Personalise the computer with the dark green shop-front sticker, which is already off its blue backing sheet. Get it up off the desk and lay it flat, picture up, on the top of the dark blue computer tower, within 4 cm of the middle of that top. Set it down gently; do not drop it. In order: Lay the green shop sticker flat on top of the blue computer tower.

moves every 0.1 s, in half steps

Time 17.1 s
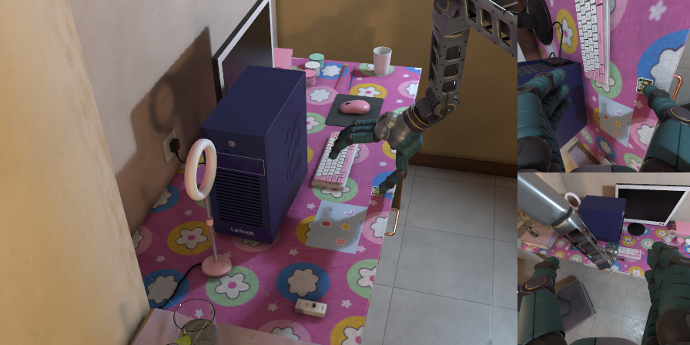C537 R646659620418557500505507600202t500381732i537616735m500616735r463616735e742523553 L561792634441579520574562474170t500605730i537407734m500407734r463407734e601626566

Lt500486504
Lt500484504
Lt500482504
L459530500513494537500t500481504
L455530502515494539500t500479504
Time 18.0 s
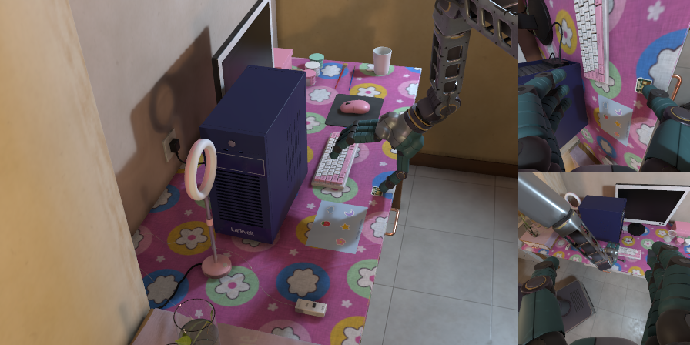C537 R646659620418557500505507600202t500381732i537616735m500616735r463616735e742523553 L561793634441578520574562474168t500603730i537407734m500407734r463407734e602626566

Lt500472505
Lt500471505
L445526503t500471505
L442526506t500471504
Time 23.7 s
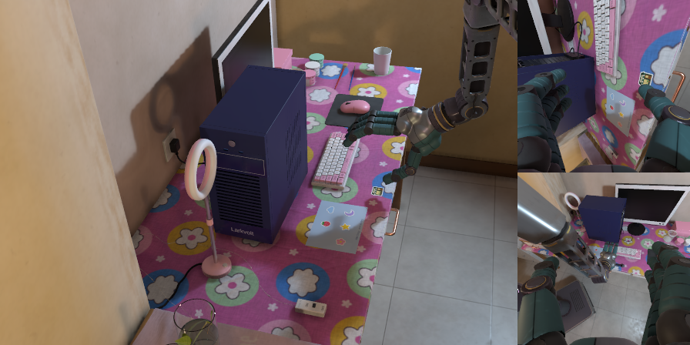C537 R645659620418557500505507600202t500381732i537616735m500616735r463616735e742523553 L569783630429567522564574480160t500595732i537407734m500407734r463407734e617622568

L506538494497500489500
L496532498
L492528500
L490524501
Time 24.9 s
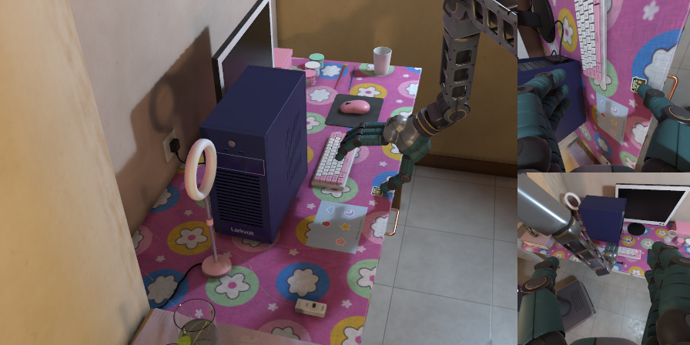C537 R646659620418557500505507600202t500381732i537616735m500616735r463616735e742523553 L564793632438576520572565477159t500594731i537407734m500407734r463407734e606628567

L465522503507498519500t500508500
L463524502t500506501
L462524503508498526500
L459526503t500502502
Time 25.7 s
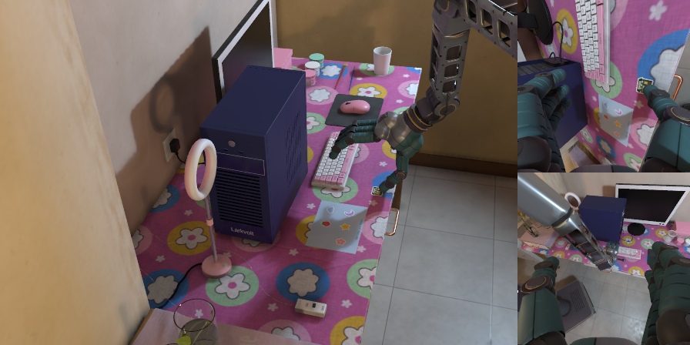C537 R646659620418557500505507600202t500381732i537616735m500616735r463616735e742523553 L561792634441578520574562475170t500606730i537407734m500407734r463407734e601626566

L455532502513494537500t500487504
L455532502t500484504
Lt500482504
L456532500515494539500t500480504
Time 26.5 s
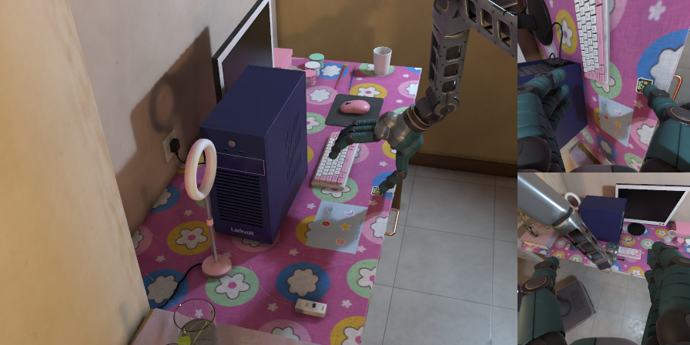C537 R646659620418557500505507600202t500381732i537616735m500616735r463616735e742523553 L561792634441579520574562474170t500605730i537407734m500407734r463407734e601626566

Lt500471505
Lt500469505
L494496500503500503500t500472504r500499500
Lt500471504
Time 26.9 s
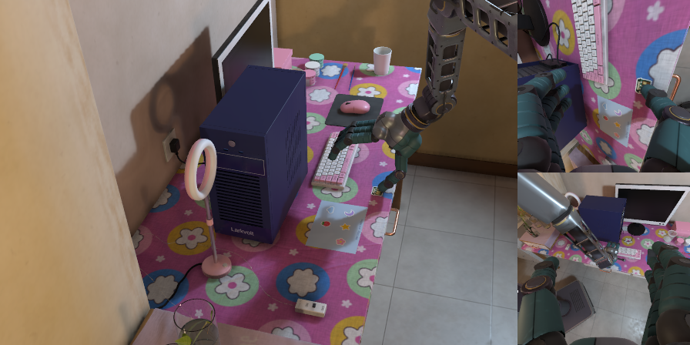C537 R645659620418557500505507600202t500381732i537616735m500616735r463616735e742523553 L561793634443580520575560473165t500600731i537407734m500407734r463407734e599625566

L497494500503500506500
Lt500471503
L494496500
Lt500486500
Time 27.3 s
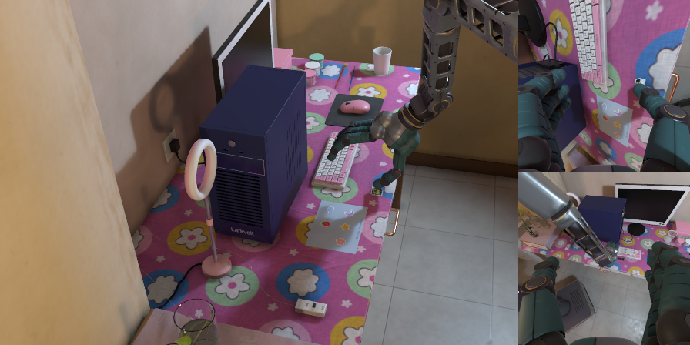C537 R644659621418557500505507600202t500381732i537616735m500616735r463616735e742523553 L561793634446582519577557472147t500583734i537407734m500407734r463407734e597624565

Lt500492500
Lt500495500
Lt500498500
L493496501t500501499
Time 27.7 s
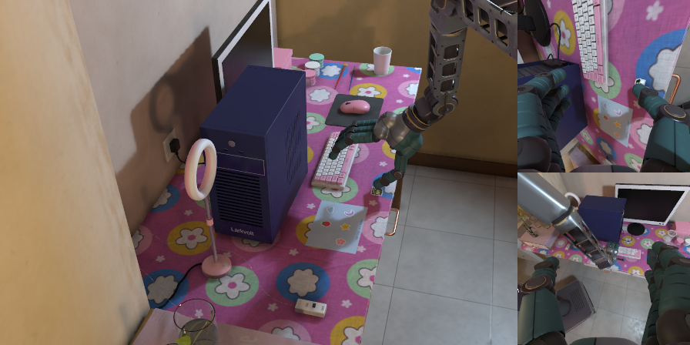C537 R646659620418557500505507600202t500381732i537616735m500616735r463616735e742523552 L561793634443579520575561473147t500582734i537407734m500407734r463407734e600625566

Lt500503499
Lt500505499
Lt500505499
Lt500506499
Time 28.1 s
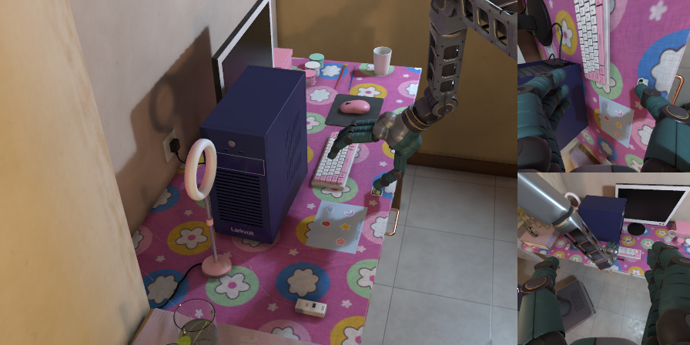C537 R645659620418557500505507600202t500381732i537616735m500616735r463616735e742523553 L560793634442579520574562473152t500588733i537407734m500407734r463407734e601625566

Lt500507499
Lt500507499
L502498496501498501500t500508499
L504494490503494506500t500508499
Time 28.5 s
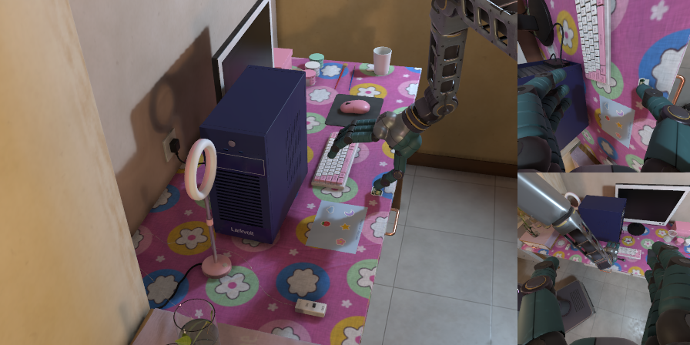C537 R645659620418557500505507600202t500381732i537616735m500616735r463616735e742523553 L560792634441578520574562474155t500591732i537407734m500407734r463407734e601625566

L509488483504492510500t500509499
L513486482505496511500t500509499
L513488485504498513500t500508499
L510490490502500514500t500506499
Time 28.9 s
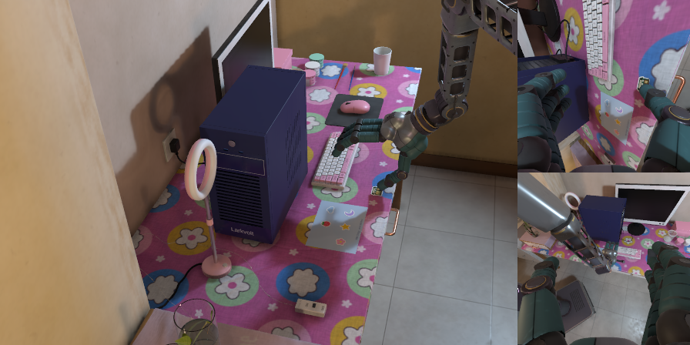C537 R646659620418557500505507600202t500381732i537616735m500616735r463616735e742523553 L562790632435573521570568479163t500599732i537407734m500407734r463407734e608626567

L509490495503500511500t500499500
L507492496501500507500t500496500
hold
L499496499
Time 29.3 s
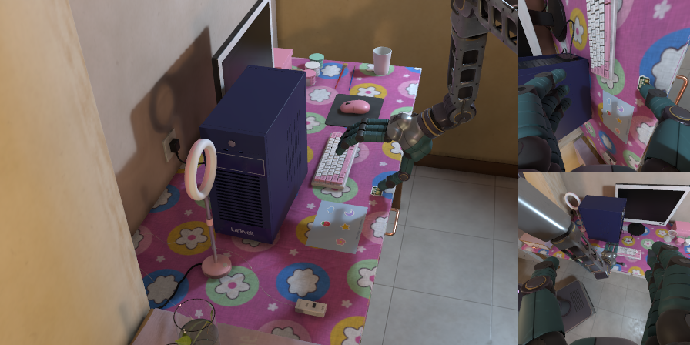C537 R645659620418557500505507600202t500381732i537616735m500616735r463616735e742523553 L564789631431569521566572479162t500598731i537407734m500407734r463407734e612628567

L497496497t500498501
hold
L502500496501500501500
L504502496501500504500
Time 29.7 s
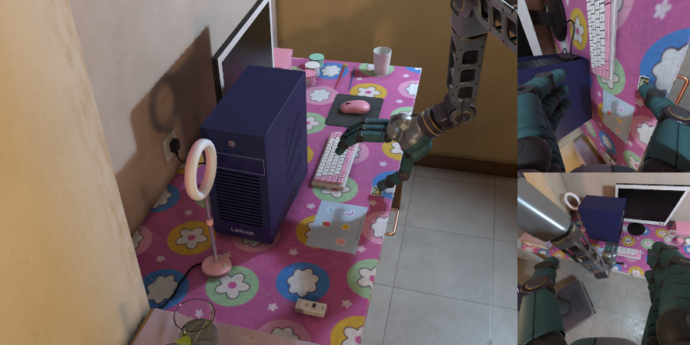C537 R645659620418557500505507600202t500381732i537616735m500616735r463616735e742523553 L564789631431569521566573479161t500596732i537407734m500407734r463407734e612628567

L506504494503500506500
L506502494
L503506494
L500506497
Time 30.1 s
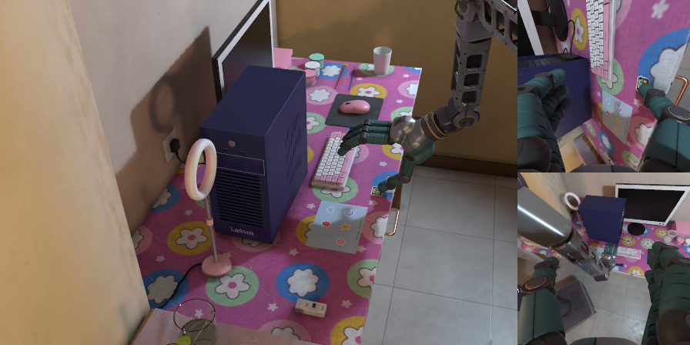C537 R645659620418557500505507600202t500381732i537616735m500616735r463616735e742523553 L565791631429567522564574480161t500596732i537407734m500407734r463407734e615631567

L496506498
L493506501501500501500t500501500
L487508501
L484508501
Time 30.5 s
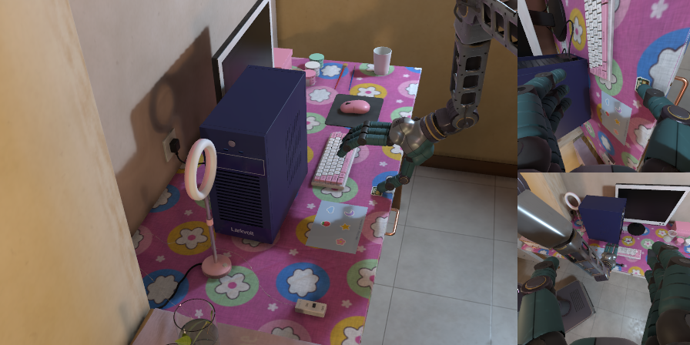C537 R646659620418557500505507600202t500381732i537616735m500616735r463616735e742523553 L564792631430567522564574480158t500593732i537407734m500407734r463407734e614632567

L484508501t500504499
L486508500t500505499
hold
Lt500505500
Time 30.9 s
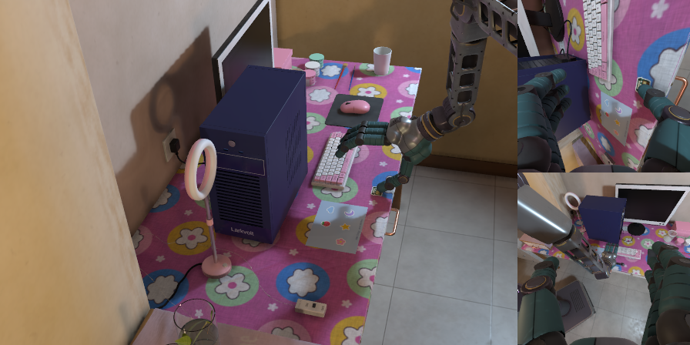C537 R645659620418557500505507600202t500381732i537616735m500616735r463616735e742523553 L564792632431569522566572479159t500594732i537407734m500407734r463407734e612631567

Lt500505500
L497504497t500506500
L502502496
L503500494
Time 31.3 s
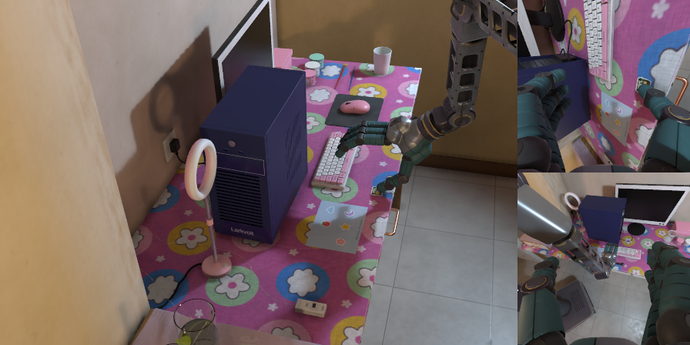C537 R645659620418557500505507600202t500381732i537616735m500616735r463616735e742523553 L564792632431569522566573480159t500594732i537407734m500407734r463407734e612631567

L503496494
L503494494t500506499
R499496496 L504492496
L504490496
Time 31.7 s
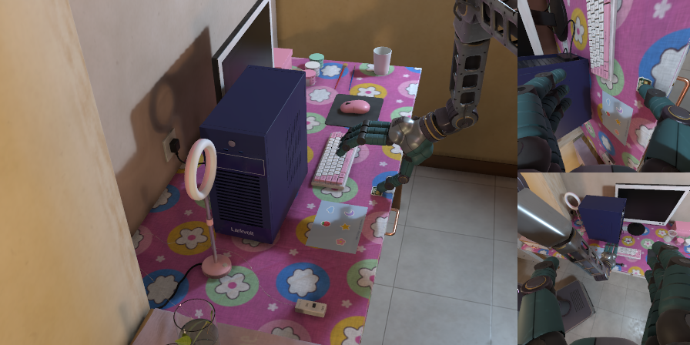C537 R645659620418557500505507600202t500381732i537616735m500616735r463616735e742523553 L564791631429567522564575481161t500597732i537407734m500407734r463407734e615631567

L504488496
L503486497
L503486497
L504486496t500501500
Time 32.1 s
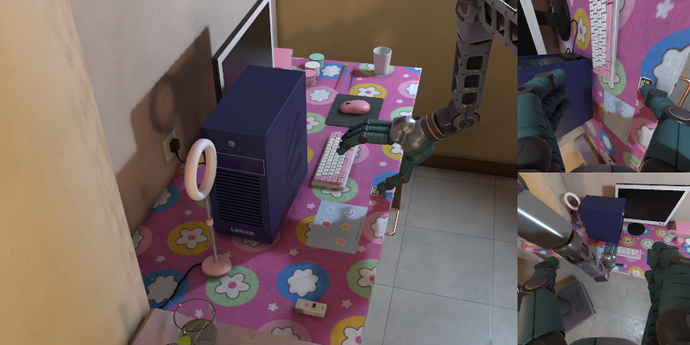C537 R645659620418557500505507600202t500381732i537616735m500616735r463616735e742523552 L564790631427565522562576481165t500600731i537407734m500407734r463407734e616631567

L504486496t500499500
L504486496t500497500
L503484497t500496500
L503484497t500495501
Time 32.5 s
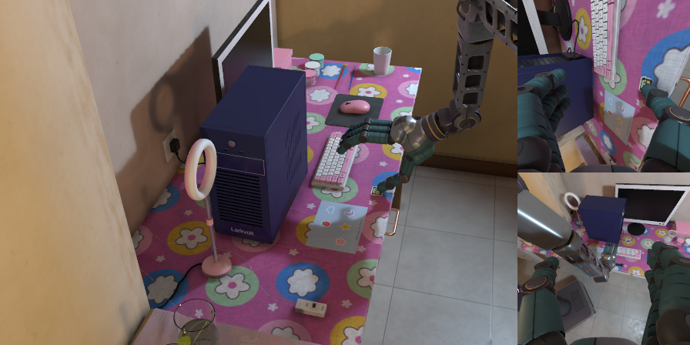C537 R645659620418557500505507600202t500381732i537616735m500616735r463616735e742523552 L564789631427564523562577482166t500602731i537407734m500407734r463407734e616631567

R500496494 L503484497t500493501
L503482497t500492501
L503482497t500491501
L504482499t500491501
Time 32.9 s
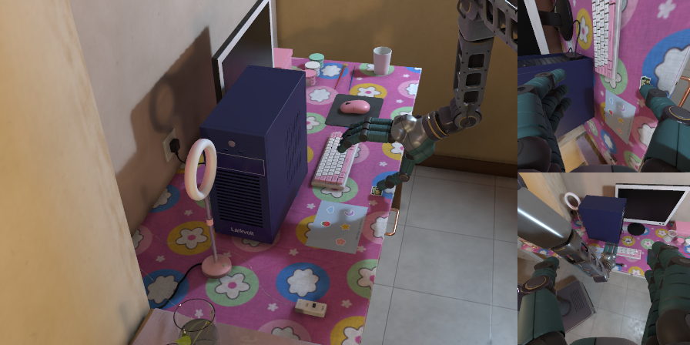C537 R645659620418557500505507600202t500381732i537616735m500616735r463616735e742523552 L564787631427565523562576481161t500597732i537407734m500407734r463407734e616629567

L500488500t500494501
L499492499t500498500
L497490497t500502500
L499484499
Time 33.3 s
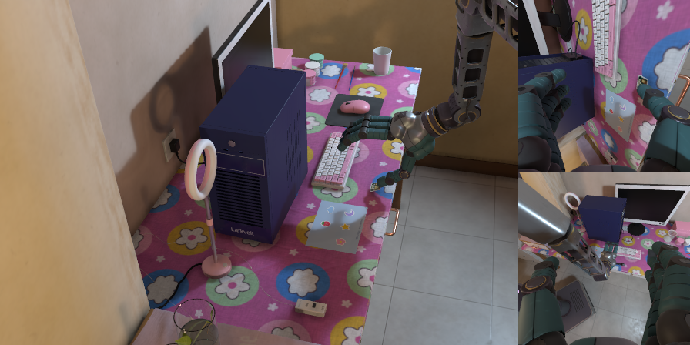C537 R645659620418557500505507600202t500381732i537616735m500616735r463616735e742523553 L564786631428566522563575480157t500593732i537407734m500407734r463407734e615626567

L500480497t500503499
L500474497t500503499
L500472497
L499478499t500502500
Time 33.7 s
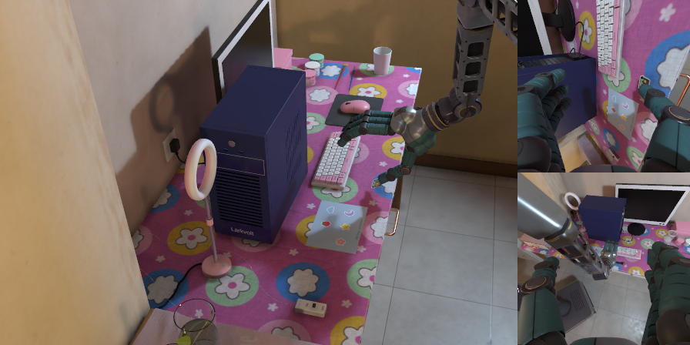C537 R645659620418557500505507600202t500381732i537616735m500616735r463616735e742523553 L565781631429566523563575480161t500596732i537407734m500407734r463407734e614621567

hold
hold
hold
Lt500499500
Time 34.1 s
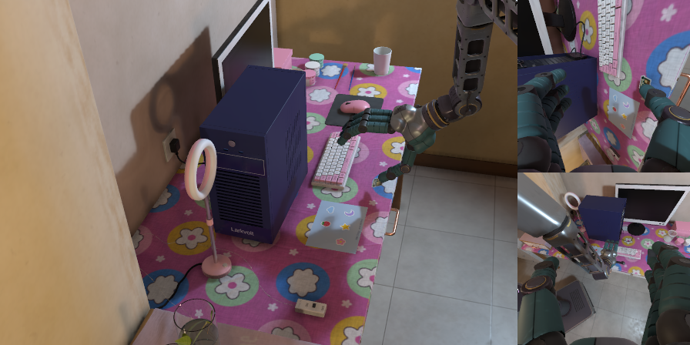C537 R645659620418557500505507600202t500381732i537616735m500616735r463616735e742523553 L564780631429566522563575480162t500598732i537407734m500407734r463407734e614621567

hold
L502496496
hold
Lt500499501
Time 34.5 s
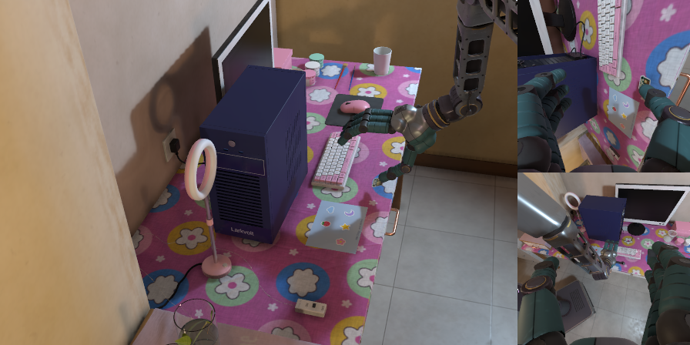C537 R645659620418557500505507600202t500381732i537616735m500616735r463616735e742523553 L565780631429566522563575480161t500597732i537407734m500407734r463407734e614621567

hold
L500496497
Lt500499500
L499490499
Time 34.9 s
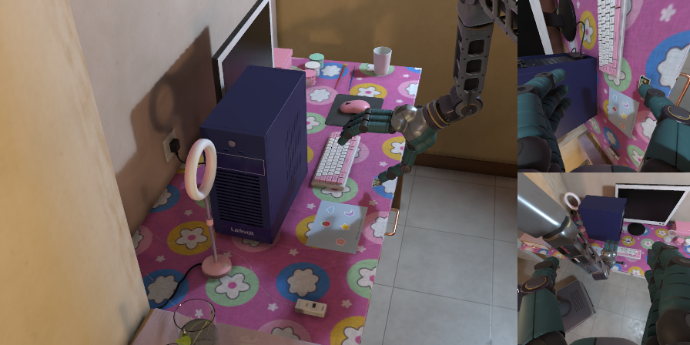C537 R645659620418557500505507600202t500381732i537616735m500616735r463616735e742523553 L565780631429566522563575480161t500596732i537407734m500407734r463407734e614621567

L496466496500502500500
L492438494500506500500
L483412491499508499500
L476396490497508500500e486404488
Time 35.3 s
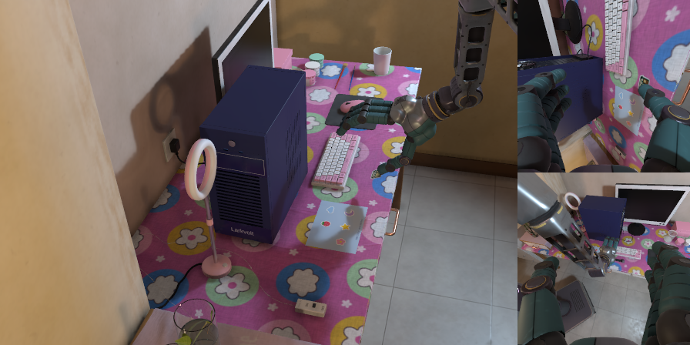C537 R645659620418557499505507600202t500381732i537616735m500616735r463616735e742523553 L563769630430566525563575478160t500595732i537407734m500407734r463407734e613608567

L469390488497506500500
L465392486499506501500
L459396486499506501500
L455396488499504501500
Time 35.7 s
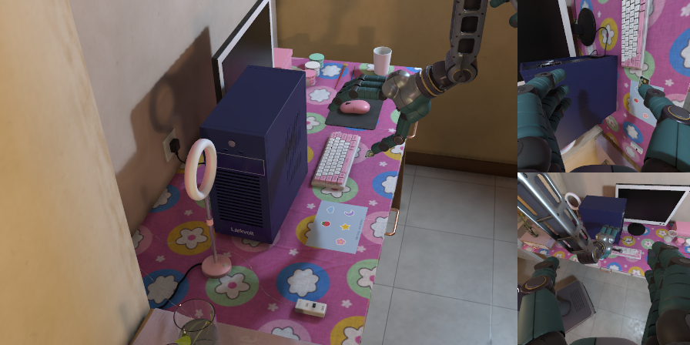C537 R645659620418557499504507600202t500381732i537616735m500616735r463616735e742523553 L557747628432567530561574473160t500595732i537407734m500407734r463407734e608585561

L449396487499504501500t500501499
L448400486499504501500
L444402484499504501500
L441404484499504501500
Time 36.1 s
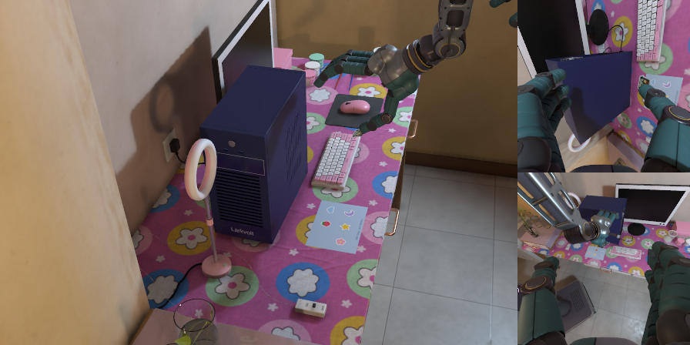C537 R645659620418557499504507600202t500381732i537616735m500616735r463616735e742523553 L546726626434567533560574469161t500596731i537407734m500407734r463407734e600566552

L437406486499506501500
L434410486500506500500
L430412484501506501500
L425414485501506501500
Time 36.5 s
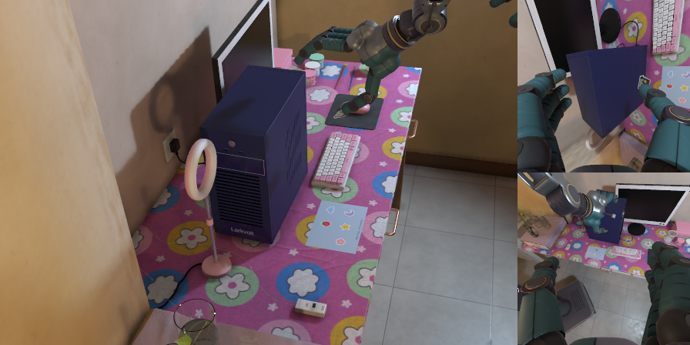C537 R645659620418557499504507600202t500381732i537616735m500616735r463616735e742523553 L532707624436567537558574466161t500596731i537407734m500407734r463407734e592550539

L424420487500506500500t500500501
L418424487499506501500
L415430489500508500500
L411434491501508501500
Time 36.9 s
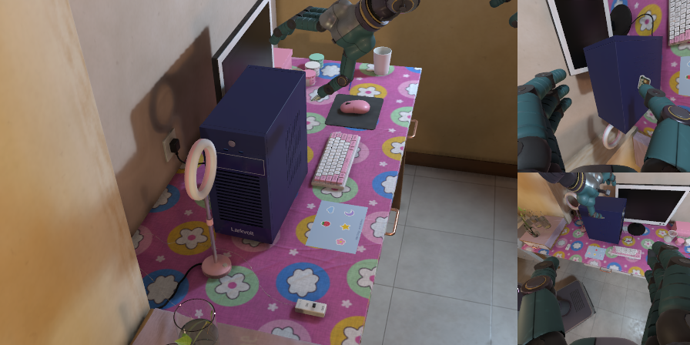C537 R645659620418557500505507600202t500381732i537616735m500616735r463616735e742523553 L516691622438567541555574462161t500596732i537407734m500407734r463407734e583539526

L404442492501508501500t500499500
L401452498503510500500
L395468503503512500500
L397484507503512500500
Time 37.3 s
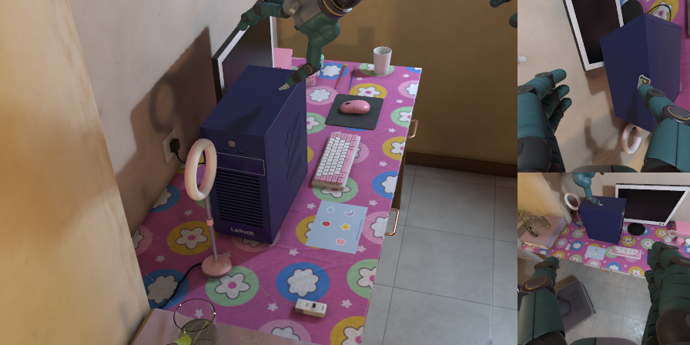C537 R645659620418557500505507600202t500381732i537616735m500616735r463616735e742523553 L495681622442567546552574457160t500596732i537407734m500407734r463407734e574536518

L411502513503510500500
L430516520503510500500
L453524520
L470522515
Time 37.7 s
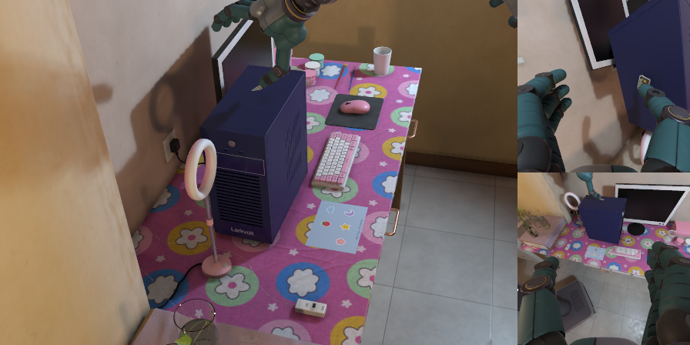C537 R645659620418557500505507600202t500381732i537616735m500616735r463616735e742523553 L478684626445568549550573454160t500596732i537407734m500407734r463407734e565542518

L490512507
L500502500
hold
hold
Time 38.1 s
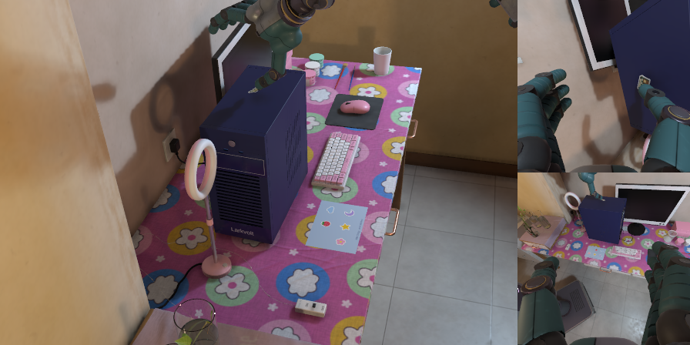C537 R645659620418557500505507600202t500381732i537616735m500616735r463616735e742523553 L477686627445567550549574455160t500596732i537407734m500407734r463407734e562545519

hold
Lt500501499
L503500500
hold
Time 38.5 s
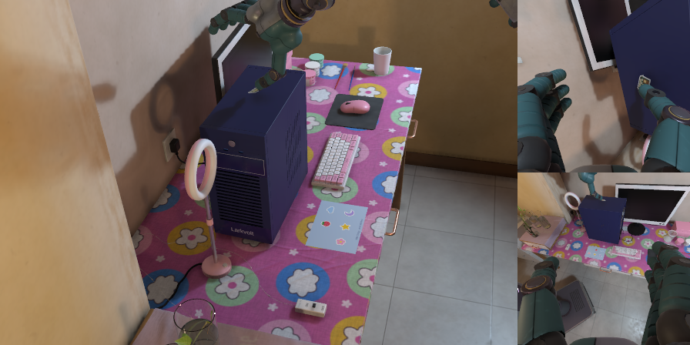C537 R645659620418557500505507600202t500381732i537616735m500616735r463616735e742523553 L477686627445567550549574455161t500596732i537407734m500407734r463407734e562545519

hold
hold
L500508497
L500520497
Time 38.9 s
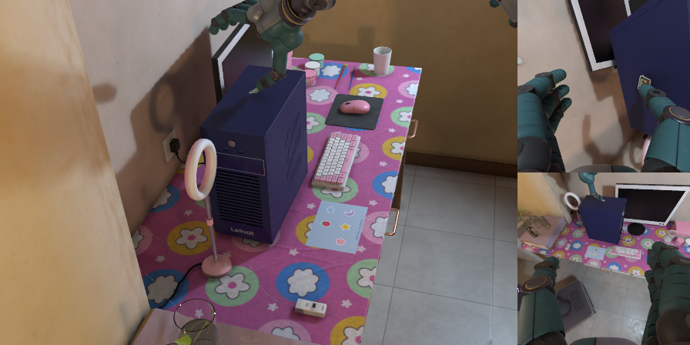C537 R645659620418557500505507600202t500381732i537616735m500616735r463616735e742523553 L477687627445567550549574455161t500596731i537407734m500407734r463407734e562545519

L501524499t500499500
L500518500t500499501
L496516498499500499500
L493516498494500494500
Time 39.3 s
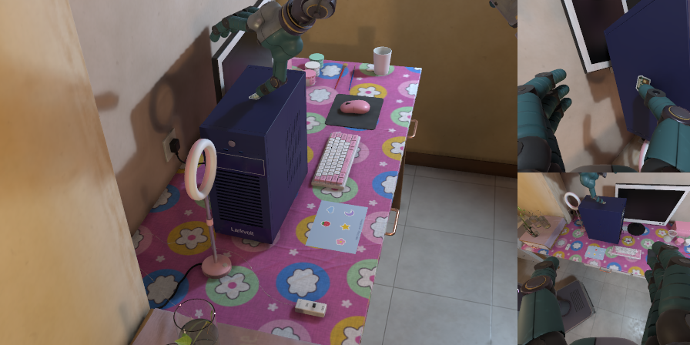C537 R645659620418557500505507600202t500381732i537616735m500616735r463616735e742523553 L477692628445567549550574455160t500596732i537407734m500407734r463407734e560549521

L490516501490500490500
L489518505488500487500e566526570
L490518507489500488500t500503500
L490512510492500494500e600550593
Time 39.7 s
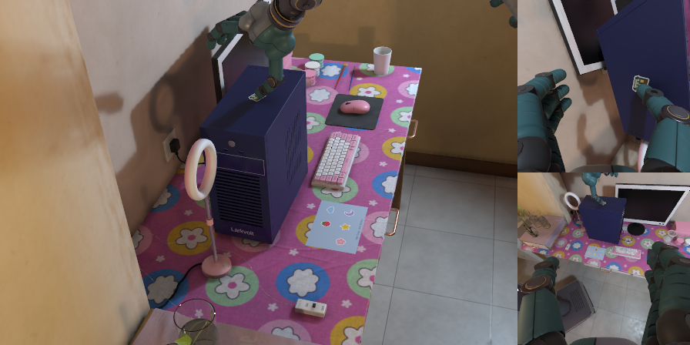C537 R645659620418557500505507600202t500381732i537616735m500616735r463616735e742523553 L475696629454577545557564449155t500591733i537407734m500407734r463407734e573552533

L490508512492500497500t500507499e583558581
L488510514492498497500t500508498e556562565
L490510510492498497500t500508498e540560551
L494510506496498501500t500508499
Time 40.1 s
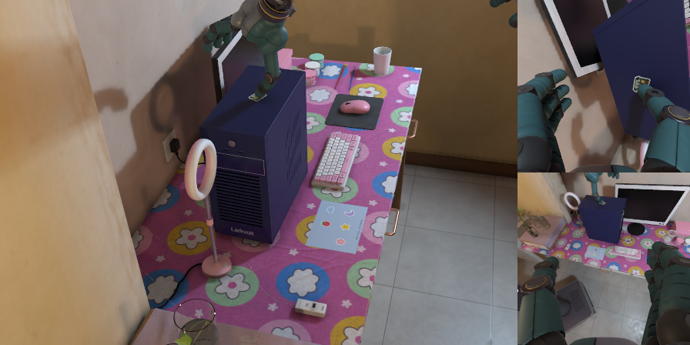C537 R645659620418557500505507600202t500381732i537616735m500616735r463616735e742523553 L473698631460583538562556444158t500594732i537407734m500407734r463407734e587563547

hold
Lt500507499
Lt500507499
L503508497503500503500
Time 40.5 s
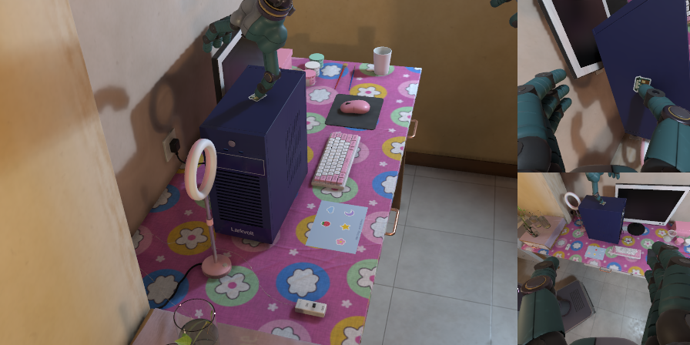C537 R646659620418557500505507600202t500381732i537616735m500616735r463616735e742523552 L473698631459583537562555444160t500595732i537407734m500407734r463407734e589565549

L506508494
L510508490
L513506485t500508499
L515506483t500509499
